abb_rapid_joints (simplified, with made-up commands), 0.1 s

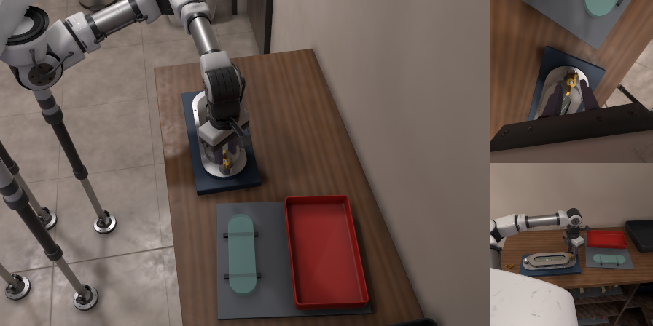R joints -40 102 86 107 78 91 -29, 701 -118 99, 0 0 -100, -62 -78 0, 33. Torso joints 614. Camera 813 -803 990, -6 60 -80, 99 10 1
MoveAbsJ [-40.2,101.7,85.6,107.1,77.6,90.9,-29.0], v10, fine, tool0;
g_MoveTo 32.7;
Set_torso [613.6];

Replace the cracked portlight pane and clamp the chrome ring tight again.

MoveAbsJ [-40.2,100.5,87.6,107.8,79.3,89.2,-31.3], v150, fine, tool0;
